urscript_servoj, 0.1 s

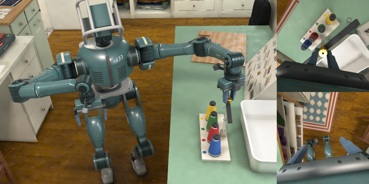R joints 110 41 -89 111 -70 98 -108, 392 -140 209, 0 0 -100, 0 -100 0, 110. L joints 116 54 -98 57 -84 109 -166, 515 469 257, 0 0 -100, -19 98 0, 28. Torso joints 308. Base. Camera 1421 -133 1168, -76 16 -63, 26 96 -7
servoj([1.9280, 0.7096, -1.5512, 1.9388, -1.2245, 1.7053, -1.8859]) # right
rq_move(0) # right
servoj([2.0198, 0.9357, -1.7163, 1.0025, -1.4677, 1.9012, -2.8909]) # left
rq_move(189) # left
set_torso([0.308])
set_base([0.000, 0.000, 0.0000])

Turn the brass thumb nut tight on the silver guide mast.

servoj([2.0213, 0.9318, -1.7155, 0.9980, -1.4671, 1.9042, -2.8912]) # left
rq_move(155) # left
